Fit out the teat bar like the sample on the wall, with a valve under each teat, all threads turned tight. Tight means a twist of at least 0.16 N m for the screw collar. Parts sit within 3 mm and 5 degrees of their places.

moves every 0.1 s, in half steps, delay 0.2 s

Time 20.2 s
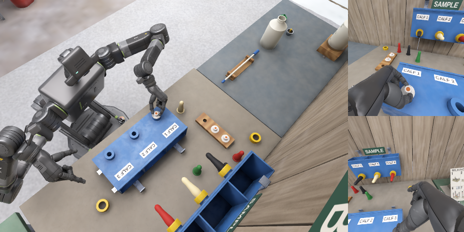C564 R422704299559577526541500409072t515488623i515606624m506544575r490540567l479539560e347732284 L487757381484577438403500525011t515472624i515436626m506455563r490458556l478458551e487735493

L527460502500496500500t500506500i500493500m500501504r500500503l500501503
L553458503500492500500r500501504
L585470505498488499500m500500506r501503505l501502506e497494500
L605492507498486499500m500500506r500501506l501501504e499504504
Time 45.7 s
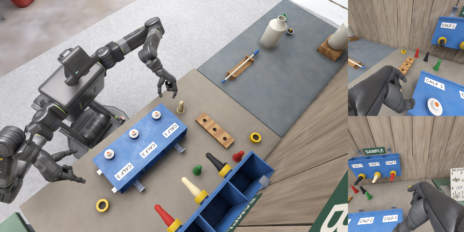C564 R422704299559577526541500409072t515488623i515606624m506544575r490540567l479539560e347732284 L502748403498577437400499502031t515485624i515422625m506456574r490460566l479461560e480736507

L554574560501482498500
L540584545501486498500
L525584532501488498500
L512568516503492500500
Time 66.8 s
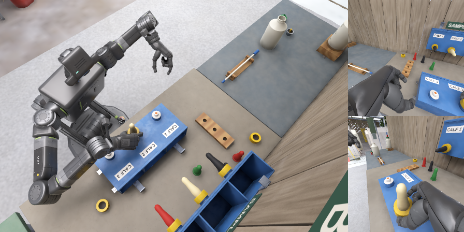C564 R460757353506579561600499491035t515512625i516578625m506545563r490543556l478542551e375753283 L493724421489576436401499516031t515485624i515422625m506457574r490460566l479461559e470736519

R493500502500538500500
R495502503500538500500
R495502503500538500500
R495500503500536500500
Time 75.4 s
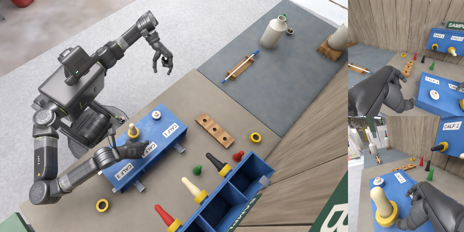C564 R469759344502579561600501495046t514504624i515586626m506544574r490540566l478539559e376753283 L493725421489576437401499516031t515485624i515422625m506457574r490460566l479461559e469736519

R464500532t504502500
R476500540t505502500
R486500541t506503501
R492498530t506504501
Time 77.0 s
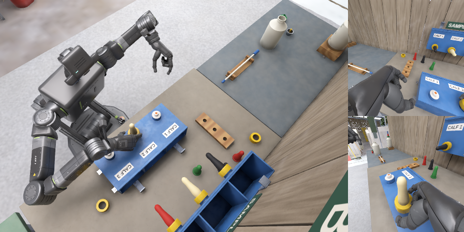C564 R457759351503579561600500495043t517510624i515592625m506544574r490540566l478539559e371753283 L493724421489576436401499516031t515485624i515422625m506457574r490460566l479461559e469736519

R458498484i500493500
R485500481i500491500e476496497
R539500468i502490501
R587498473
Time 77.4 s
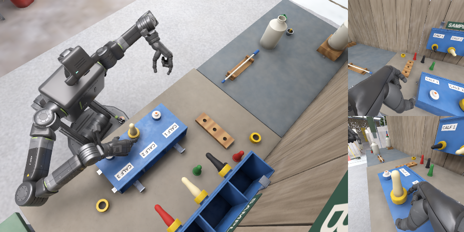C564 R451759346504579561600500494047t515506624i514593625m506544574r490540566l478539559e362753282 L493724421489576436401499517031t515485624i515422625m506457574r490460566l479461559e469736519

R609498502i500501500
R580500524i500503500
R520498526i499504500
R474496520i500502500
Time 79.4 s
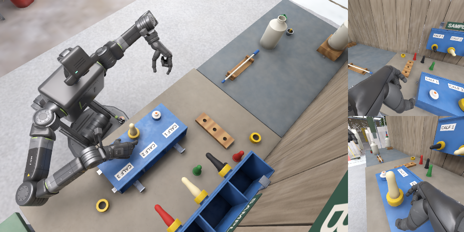C564 R456760342504579561600500494044t515505625i515586626m506544574r490540566l478539559e363754282 L492724421489576436401500516031t515485624i515422625m506457574r490460566l479461559e470736519

R522496524
R474496520
R461498527t504503501
R470500538
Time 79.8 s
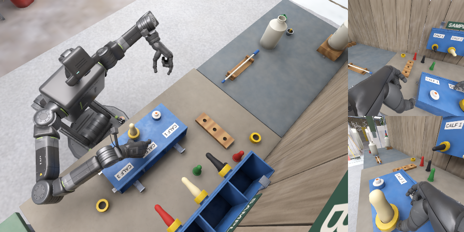C564 R468760345503579561600501495046t512504624i515588626m506544574r490540566l478539559e378753284 L493724421489576436401499517031t515485624i515422625m506457574r490460566l479461559e470736519

R482500542t506502501
R478500537t506504500
R462498525t506506500
R458498503t504506500
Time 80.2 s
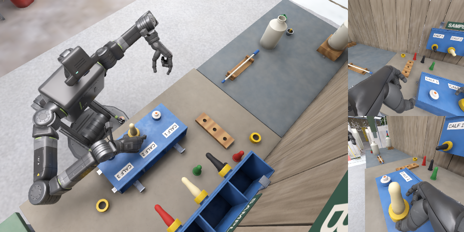C564 R463760351503579561600500495049t513501624i515588626m506544574r490540566l478539559e376753283 L493724421489576436401499516031t515485624i515422625m506457574r490460566l479461559e470736519

R466498481t500501500
R475498468t497499500
R473498464t497498500
R466498473i500494500
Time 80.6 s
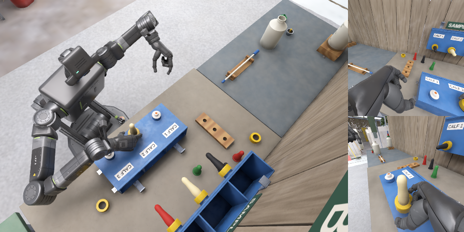C564 R457760351503579561600500495046t518507624i515593625m506544574r490540566l478539559e370753282 L493724422489576436401499516031t515485624i515422625m506457574r490460566l479461559e470736519

R459498483i500492500
R486498483i501491500
R539498468i501490501e526500501
R586498474i501492501e574500506
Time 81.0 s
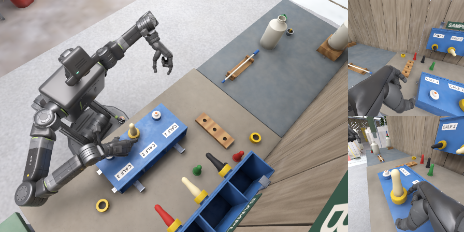C564 R451760346504579561600500494048t515506624i514593624m506544574r490540566l478539559e362753282 L493724421489576436401499516031t515485624i515422625m506457574r490460566l479461559e470736519

R609500500i500501500e604498514
R580500524i500503500
R522498524i500504500
R474496520
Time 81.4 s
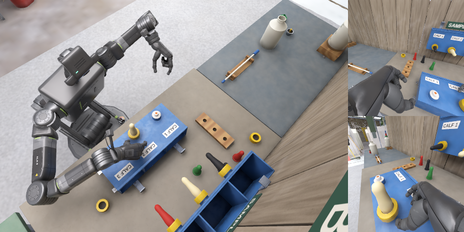C564 R467760343503579561600500495044t515506624i515585625m506544574r490540566l478539559e373753283 L493724421489576437401499516031t515485624i515422625m506457574r490460566l479461559e470736519

R461498527
R470498538t505500500
R479498545
R484498539t508501501
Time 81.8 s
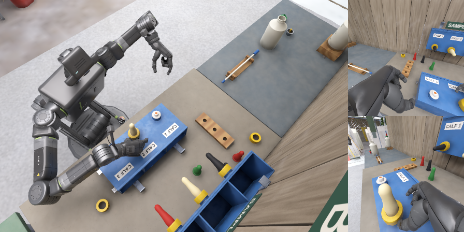C564 R464760347503579561600500495045t510506624i515588625m506544574r490540566l478539559e375753283 L493724421489576437401499517031t515485624i515422625m506457574r490460566l479461559e470736519

R479498524t508503501
R479498509t507504501
R484498500t502502500
Rt498500500
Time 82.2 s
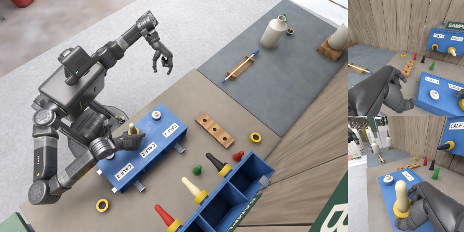C564 R461760353503579561600500495046t517505625i515588625m506544574r490540566l478539559e375753283 L493724421489576436401499516031t515485624i515422625m506457574r490460566l479461559e469736519

Rt496500500
hold
hold
hold
R498498499
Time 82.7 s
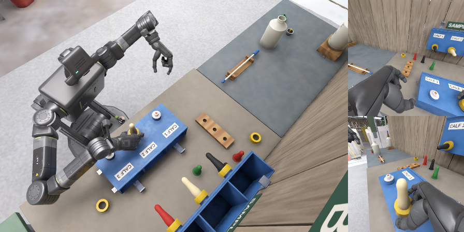C564 R460760353503579561600500495045t515506625i515588625m506544574r490540566l478539559e374753283 L493724421489576436401499516031t515485624i515422625m506457574r490460566l479461559e470736519

R497500497
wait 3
Rt500504500i500495500
hold
hold
Rt500503500i500495500
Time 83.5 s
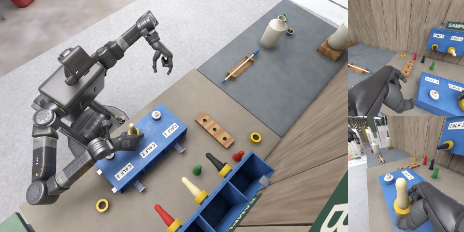C564 R460760353503579561600500495044t515506625i515587625m506544574r490540566l478539559e373753283 L493724421489576436401499516031t515485624i515422625m506457574r490460566l479461559e470736519

Rt500503500i500495500
Rt500503500i500499500
Rt500503500i500501500
Rt500503500
Rt500504500i500493500
Rt501514498i501483498m500500498r500500497l501500498
Rt501523496i502474496m500500497
Rt502525495i503474495m500500497r500500497l501500497
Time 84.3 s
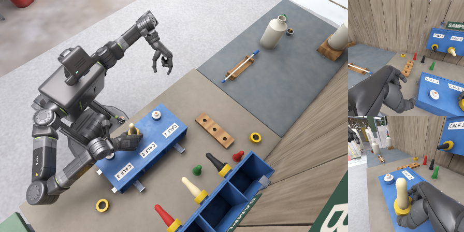C564 R460760353503579561600500495035t515513625i515582626m506544574r490540566l478539559e373753283 L493724421489576436401499516031t515485624i515422625m506457574r490460566l479461559e470736519

R497498500500508500500t502527494i503472494m500500497r500500497
R496498499500522500500m500500497r500500497l501500498
R494498500500532500500m500500497r500500497l500500498
R494498500500538500500t504526495m500500497r500500497l500500498
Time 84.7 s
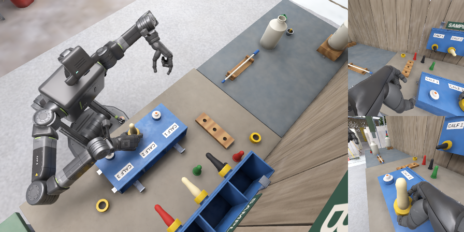C564 R460761353505579561600500491033t514514624i515580626m506544570r490540562l479539556e373753283 L493724421489576436401499516031t515485624i515422625m506457574r490460566l479461559e470736519

R494498500500538500500
R493498502498538499500m500500497r500501497l500501498e503482500
R493498502498538499500
R493498502500538500500t503527495m500500497l500501498
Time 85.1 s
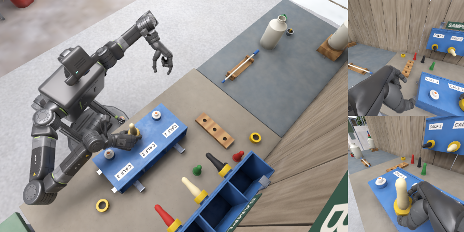C564 R460761353520579558594500467033t515514624i515580626m506544567r490540559l479539554e372751283 L493724421489576436401499516031t515485624i515422625m506457574r490460566l479461559e470736519

R495498503500538500500
R495498503500538500500m500501498r499501499l500501499
R495498503500536500500
R495498503500538500500
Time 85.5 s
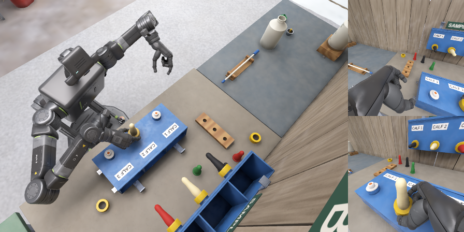C564 R459761353534580550583500444033t515514624i515579625m506544563r490541557l478541552e375747283 L493724421489576436401499516031t515485624i515422625m506457574r490460566l479461559e470736519

R495498503500538500500i503473494r500502499e549472516
R495498503500538500500
R496496502500530500500
hold
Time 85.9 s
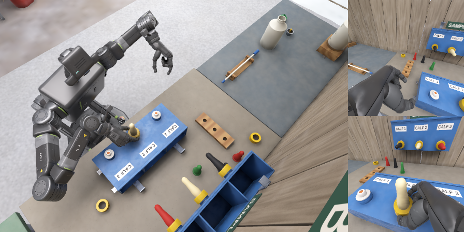C564 R459761353546579539565500424033t515514624i515580626m506545563r490543556l478541551e383744285 L493724421489576436401499516031t515485624i515422625m506457574r490460566l479461559e470736519

hold
hold
R498498499500486500500
R500498497500470500500
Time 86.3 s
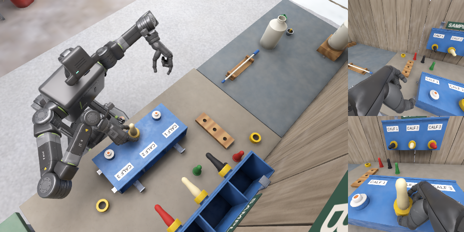C564 R459761353550579535558500418033t514514624i516580626m506545563r490543556l478542551e389741288 L493724421489576436401499516031t515485624i515422625m506457574r490460566l479461559e470736519

R501498496501460498500
R501496496501458498500
R501496496501458498500
R503496497500458500500
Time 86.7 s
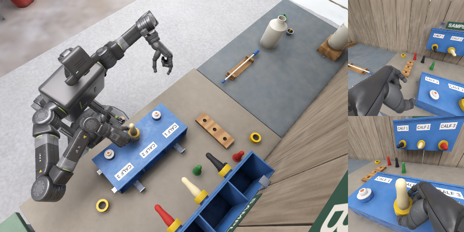C564 R459761353542579544573500431033t515514624i515579625m506545563r490543556l478542551e382744285 L493724421489576436401499516031t515485624i515422625m506457574r490460566l479461559e470736519

R501496498500458500500
R501496498500458500500e473510495
R501498498501460498500
R501498498501460498500
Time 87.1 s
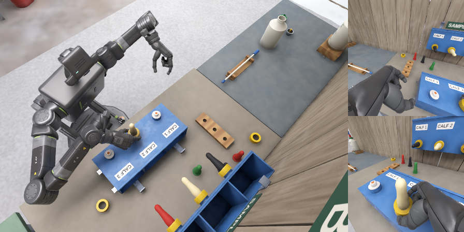C564 R460761353527579554589500455033t515514624i515579625m506545563r490543556l478542551e374748283 L493724421489576436401499516031t515485624i515422625m506457574r490460566l479461559e470736519

R501498498500460500500
R503496500498458499500
R503496500498458499500
R503498500500460500500
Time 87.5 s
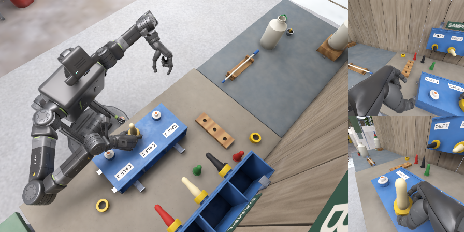C564 R460761353511579560598500481033t516514624i515579625m506545563r490543556l478542551e371751282 L493724421489576436401499516031t515485624i515422625m506457574r490460566l479461559e470736519

R500496500500474500500
hold
Rt499528494
hold
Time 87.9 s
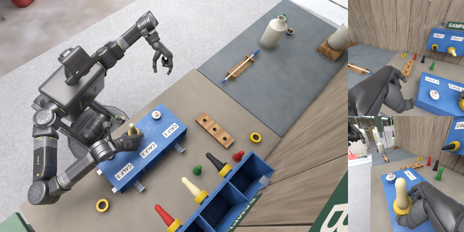C564 R460761353499579561600500503033t518513625i515579625m506545563r490543556l478542551e375753283 L493724421489576436401499516031t515485624i515422625m506457574r490460566l479461559e470736519

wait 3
R496496502
Rt498528494
hold
hold
Rt499514498i502486498
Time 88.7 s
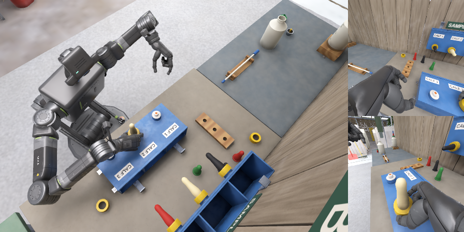C564 R460761353499579561600499503033t517514625i514579625m506545563r490543556l478542551e374753283 L493724421489576436401499516031t515485624i515422625m506457574r490460566l479461559e470736519

R497494500t501500500i500499500
Rt501499500i500501500
R497490500t500498500i500501500
R499478502t500498500i500501500
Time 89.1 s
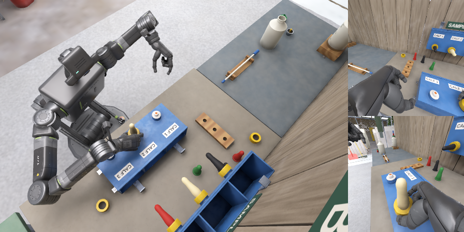C564 R460760353499579561600500503035t516513625i514581625m506545563r490543556l478542551e375753283 L493724421489576436401499516031t515485624i515422625m506457574r490460566l479461559e470736519

R500464500500500500500t500497500i500501500
R500460500t500492500i501508500m500499504r500498504l500499501
R498466499498502499500t499494500i501506500m500499506r500499503l501498505
R497480500m500500507r500498507l500499504
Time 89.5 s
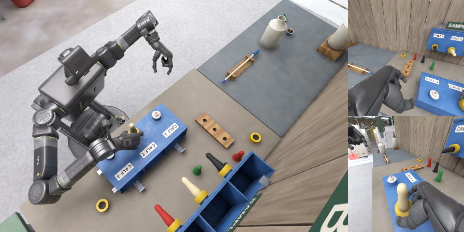C564 R460756353498579561600500503039t517510625i514583625m506545563r490543556l478542551e376752283 L493724421489576436401499516031t515485624i515422625m506457574r490460566l479461559e470736519

Rm500500506r500500504l500499503
Rt499500500m500500505r500500504l500500502
Rm500499504r500500502
Rr500500502l501500502
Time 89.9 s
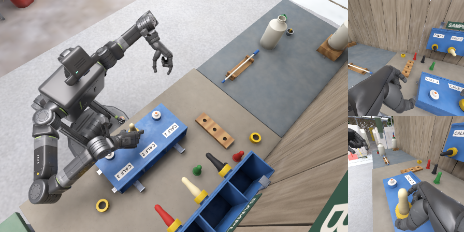C564 R460752353499580560600499502047t516505625i515588625m506544570r490541562l478540555e377749284 L493724421489576436401499516031t515485624i515422625m506457574r490460566l479461559e470736519

hold
Rr500499502l500500502
R500500500
hold
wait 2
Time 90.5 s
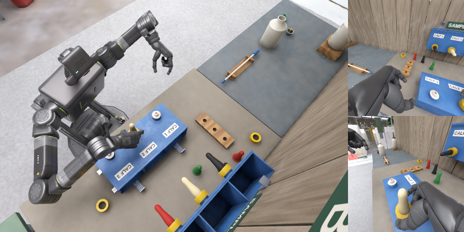C564 R460752353499580560600499502046t515505625i515588625m506543574r490541565l478540558e377750284 L493724421489576436401499516031t515485624i515422625m506457574r490460566l479461559e470736519

Rt500501500i500496500l501499501
Rt500503500i500494500
Ri500494500
Rt500503500i500494500
Rt500503500i500495500
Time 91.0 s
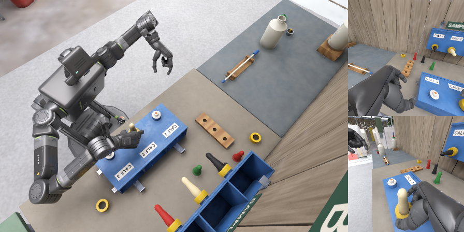C564 R460753353499580560600499502042t515506625i515584625m506543574r490540566l479539560e377750284 L493724421489576436401499516031t515485624i515422625m506457574r490460566l479461559e470736519

Rt500503500i500495500
Rt500503500i500495500
Rt500503500i500495500
R498498499t500504500i500495500
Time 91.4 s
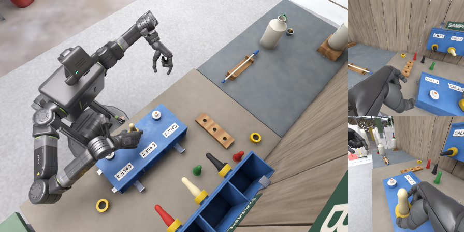C564 R460753353499580560600499502036t515510625i515578625m506543574r490540566l479539560e377750284 L493724421489576436401499516031t515485624i515422625m506457574r490460566l479461559e470736519

Rt500504500i500495500
Rt500504500i500495500
Rt500505500i500495500
Rt500505500i500495500
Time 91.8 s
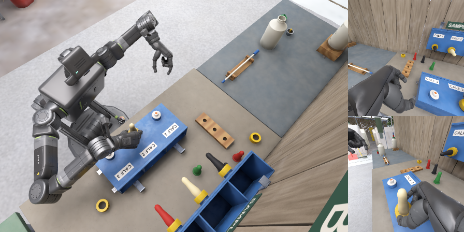C564 R461753353499580560600499502030t515513625i515573625m506543574r490540566l479539560e377750284 L493724421489576436401499516031t515485624i515422625m506457574r490460566l479461559e470736519

Rt500505500i500495500
Rt500505500i500495500
Rt500505500i500495500
Rt500506500i500500499
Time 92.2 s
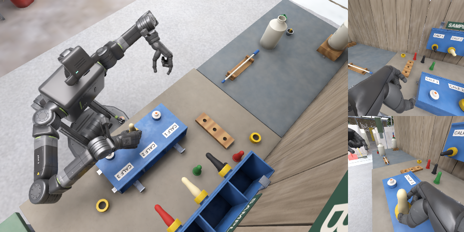C564 R461753353499580560600499502020t515519625i515567625m506543574r490540566l479539560e377750284 L493724421489576436401499516031t515485624i515422625m506457574r490460566l479461559e470736519

Rt500504499i500496499
Rt500508498i501491497m500500498r500500498l500501498
Ri502489498m500500497r500500497l501500497
Rt501508499m500500497
Rm500500497r500500497l501500497
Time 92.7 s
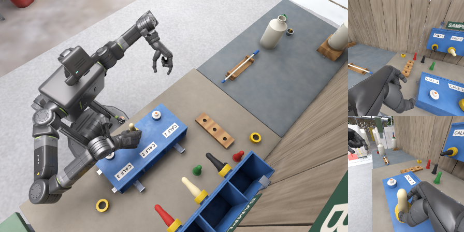C564 R461753353499580560600499502018t515522625i515566625m506543574r490540566l479539560e377750284 L493724421489576436401499516031t515485624i515422625m506457574r490460566l479461559e470736519

Rt501509499m500500497r500500497
Rm500500497l500500498
Rm500500497r500500497l500500498
hold
